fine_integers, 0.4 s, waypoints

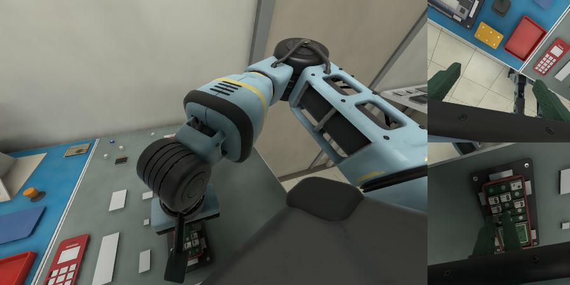R 331 -69 44, 0 0 -100, 32 95 0, 13. L 417 365 213, 0 0 -100, 0 -100 0, 110. Base. Head -35 43. Camera 214 -47 404, 60 -42 -68, -57 -82 0
33086,-6937,4352,-5118,-30972,8,1264,41689,36458,21311,31414,9,5,11000,0,0,0,-6088,7512

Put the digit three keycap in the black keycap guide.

33122,-6975,3988,-5136,-30993,7,967,41685,36450,21315,31413,6,8,11000,-14,23,1,-6088,7512
